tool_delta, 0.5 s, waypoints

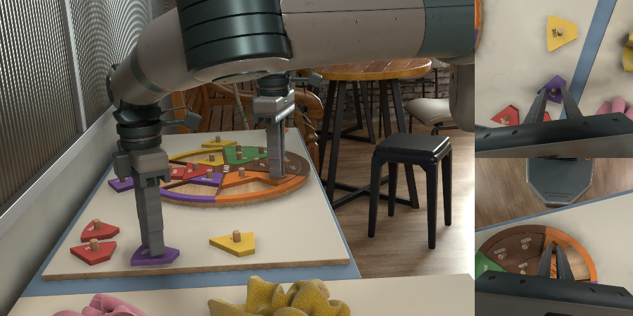R 61 389 1174, 0 100 0, -37 0 -93, 11. L -162 399 871, 0 100 0, 40 0 -91, 36. Base. Camera 1198, -2 29 96, 100 6 0

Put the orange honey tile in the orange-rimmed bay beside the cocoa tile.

R502499502500501500524 L499500502500499501464
